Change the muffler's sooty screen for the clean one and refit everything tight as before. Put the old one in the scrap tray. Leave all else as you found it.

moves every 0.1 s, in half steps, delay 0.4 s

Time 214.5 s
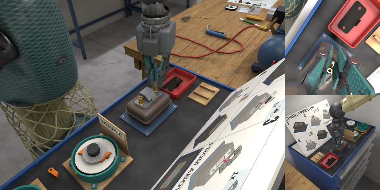C542 R502589367501600500597499476009e391484359

R507498483499608502500e530482594
R502498489497568501500e521488565
R501498496497528501500
R498498499
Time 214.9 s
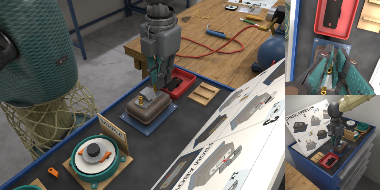C542 R504589366500600501563501422009e395480371

hold
R499498502500494500510
R496498509500454500505
R491498516497412501500e474512431
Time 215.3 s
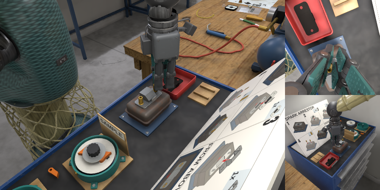C542 R506589363501600500517500401009e399477384

R489500516497392501500e469520411
R487500515500388500500e471524408
R484498513502388501500e471528408
R484500509500404500486e475530420
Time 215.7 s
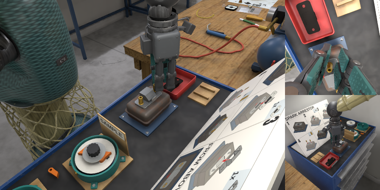C542 R505589364501600501530500405017e398478381

R497502501500482500500e497508483
R509500497502566501500
R516500491502608501500e529472585
R515500489502616501500e531474592
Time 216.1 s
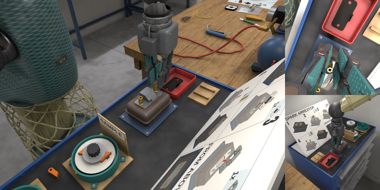C542 R502588367500600500591500459014e392482362

R511500484500616500500e532478595
R507500483497608501500e530482594
R502500489497570501500
R499500497497520501510
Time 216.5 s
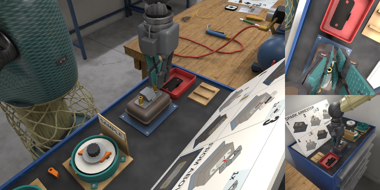C542 R504589366501600501571500429009e395480371

R497500508497460501505
R491500516497412501500e478512434
R489500516500392500500e470520409
R485500514500390500500e471524405
